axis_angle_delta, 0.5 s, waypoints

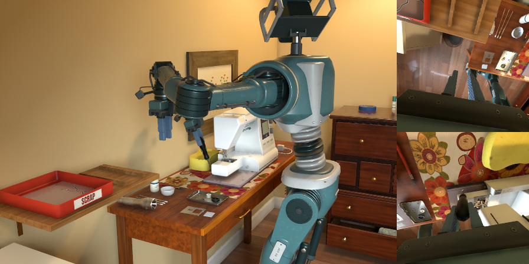R 514 -190 945, -27 -18 -95, 16 -98 14, 25. L 359 328 1095, 1 0 -100, 1 -100 0, 24. Base. Camera -365 1397 1382, 48 -85 -21, -87 -49 -2

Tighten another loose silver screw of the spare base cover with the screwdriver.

right position: -0.1 -0.1 -0.4; rotation: 0.27 0.19 0.94 16.6; gripper: 0.0
left position: 0.0 0.0 0.1; gripper: 2.5
base: 0.0 0.0 0.0
